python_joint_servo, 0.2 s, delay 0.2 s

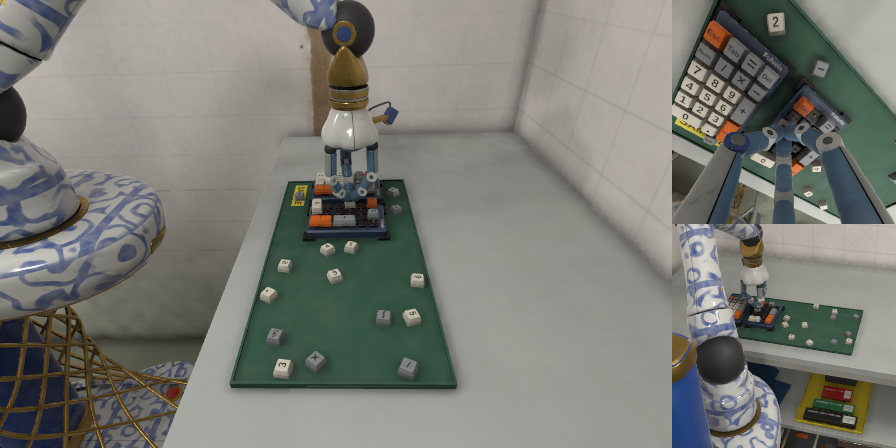R joints -35 41 -34 93 26 54 73, 552 98 54, 0 -1 -100, 17 -99 1, 0, tips 0 -8 146, 7 3 146, -6 3 146. Torso joints 497. Base. Camera 554 -497 372, -4 84 -54, 100 3 -3
arm.servo_j([-0.611, 0.722, -0.588, 1.625, 0.461, 0.939, 1.266])
arm.gripper.move(0.000)
arm.move_thumb(0.000, -0.008, 0.146)
arm.move_index(0.007, 0.003, 0.146)
arm.move_middle(-0.006, 0.003, 0.146)
torso.move(0.497)
base.move(0.000, 0.000, 0.000)

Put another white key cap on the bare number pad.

arm.servo_j([-0.514, 0.712, -0.583, 1.618, 0.449, 0.948, 1.155])
arm.gripper.move(0.026)
arm.move_thumb(0.000, -0.021, 0.146)
arm.move_index(0.018, 0.011, 0.147)
arm.move_middle(-0.018, 0.010, 0.146)
